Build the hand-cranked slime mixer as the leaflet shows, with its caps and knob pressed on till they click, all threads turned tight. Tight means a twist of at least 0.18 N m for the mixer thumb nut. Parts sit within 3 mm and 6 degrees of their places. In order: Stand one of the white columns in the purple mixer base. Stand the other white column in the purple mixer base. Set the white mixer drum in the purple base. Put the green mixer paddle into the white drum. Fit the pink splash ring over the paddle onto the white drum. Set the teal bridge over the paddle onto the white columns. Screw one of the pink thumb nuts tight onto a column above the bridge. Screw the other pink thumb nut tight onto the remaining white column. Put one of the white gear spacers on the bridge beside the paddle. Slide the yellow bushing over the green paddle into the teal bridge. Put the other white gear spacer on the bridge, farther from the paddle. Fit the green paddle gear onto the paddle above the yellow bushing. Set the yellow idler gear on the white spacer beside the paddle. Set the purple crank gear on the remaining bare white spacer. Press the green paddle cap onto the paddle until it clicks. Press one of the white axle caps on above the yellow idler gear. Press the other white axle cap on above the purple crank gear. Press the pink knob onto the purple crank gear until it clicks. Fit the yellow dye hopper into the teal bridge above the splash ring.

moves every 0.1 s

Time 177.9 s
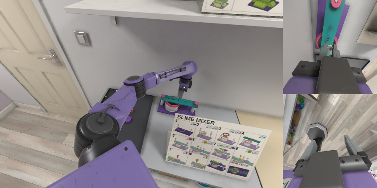C546 R614603192500600500554500416094e543506208 L566652395499600499472498404018e495594352 E558546

L504514503
L500509501501500499500
hold
hold
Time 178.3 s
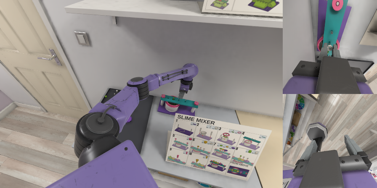C546 R614603192500600500554500416094e544506208 L568656396500600500470500404018e497594351 E558546

hold
L499505501
L499509501
L499513501
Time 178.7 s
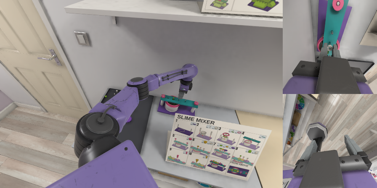C546 R614603192500600500554500416094e543506209 L567657396500600500471500404018e497595351 E558546

L500512500
L500511500
L500510500
L500511500
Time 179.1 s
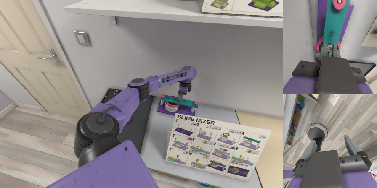C546 R614603192500600500554500416094e543506208 L567661396500600500471500404018e497596351 E558546

L500513500
L500515500
L500513501
L500508500
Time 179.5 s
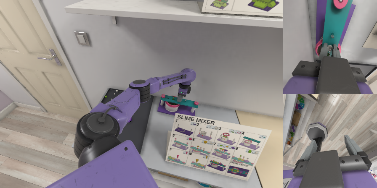C546 R614603192500600500554500416094e543506208 L567665396500600500471500404018e498597350 E558546

L500503500
hold
hold
hold
hold
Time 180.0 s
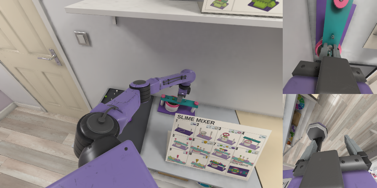C546 R614603192500600500554500416094e543506209 L567666396500600500471500404018e499597350 E558546

L500500500500500500513
hold
hold
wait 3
L500491500e498501501
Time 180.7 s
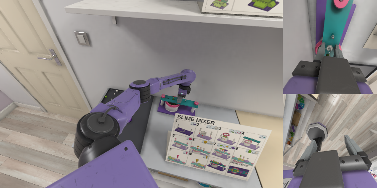C546 R614603192500600500554500416094e543506208 L567666396500600500471500404031e499597350 E558546

L499481499e492498503
L492468496500498500500e479495509
L481463490500495500500
L463469482500491500500
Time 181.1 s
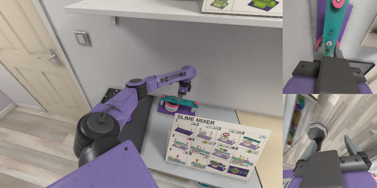C546 R614603192500600500554500416094e543506208 L565658395500600501472501404031e493596352 E558546

L448480474499487500509
L438495468499485500500e422490511
L435505466499484501500e424487504
L435512465499484501500e430482499
